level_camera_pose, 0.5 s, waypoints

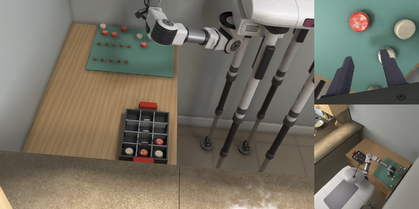R 51 1060 1494, 1 100 0, -68 1 74, 42. Base. Camera 1140, 6 74 68, 100 -8 0
R513765624501600500432501574042 B500500500

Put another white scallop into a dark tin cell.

R512772635501600500432500574042
